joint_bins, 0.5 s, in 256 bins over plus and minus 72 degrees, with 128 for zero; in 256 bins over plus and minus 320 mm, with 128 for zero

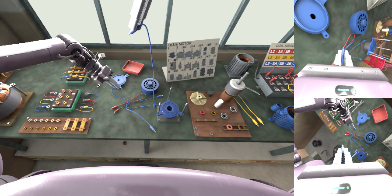R joints 147 13 -116 80 -54 68 -56, 466 45 441, -9 39 -92, 80 -52 -30, 9. L joints 101 46 -120 82 -48 41 -62, 549 181 90, -7 -59 -81, -28 -76 58, 9. Torso joints 637. Base. Head 2 55. Camera 128 4 589, 57 2 -82, 4 -100 0

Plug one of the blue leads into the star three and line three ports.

128 128 128 128 128 128 128 0 128 128 128 128 128 128 128 0 128 128 128 128 128 128
